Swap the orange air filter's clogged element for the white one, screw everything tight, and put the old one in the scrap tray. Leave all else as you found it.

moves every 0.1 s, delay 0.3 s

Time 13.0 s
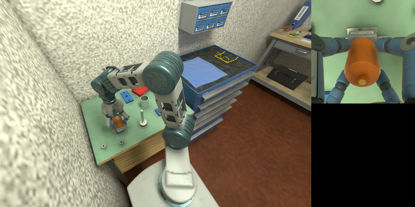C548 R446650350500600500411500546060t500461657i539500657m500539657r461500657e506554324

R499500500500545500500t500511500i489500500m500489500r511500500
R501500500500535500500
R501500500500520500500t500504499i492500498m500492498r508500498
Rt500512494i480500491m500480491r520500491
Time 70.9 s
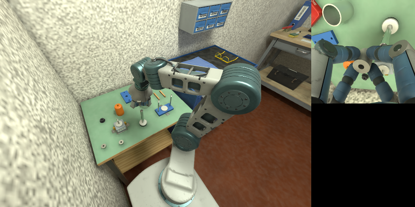C548 R471626361482594528449515415021t500481656i520500657m500521656r480500657e545552309

R461512484499493501500
R474519489500495501500
R484523493500497501500
R492522496500498501500
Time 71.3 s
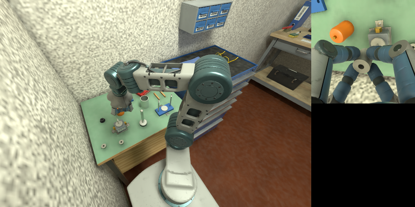C548 R451629352478595524461514409021t500480656i520500657m500521656r480500657e531551314

R497517499
R501510500
hold
R501500500
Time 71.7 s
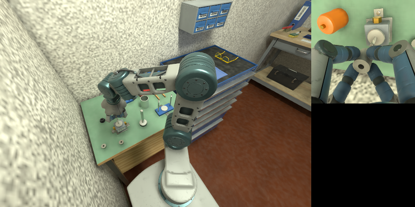C548 R446638350477594523464514408021t500480656i520500657m500521656r480500657e525551316

hold
hold
R500502500499500498500
R499504500498500496500
R498506500497500495500
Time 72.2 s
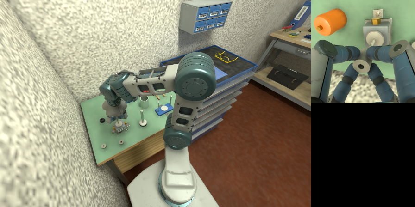C548 R446639350477594523464514408021t500480656i520500657m500521656r480500657e525551316

R499506500498500496500
R501505500
R500505500
R500505500
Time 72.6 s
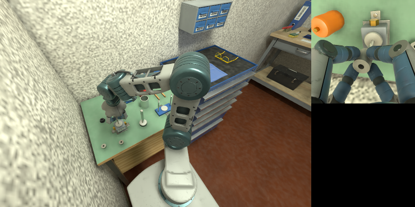C548 R446640350482596521465513407021t500480656i520500657m500521656r480500657e521551316

R500506500
R500506500
R501505500
R501505500
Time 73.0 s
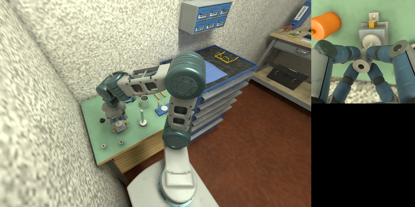C548 R446643350483596520465513407021t500480656i520500657m500521656r480500657e519551317

R500505500
R499505500
R500505500i487499493m501489495r511499495
R501506500i487499493m501489495r511499495
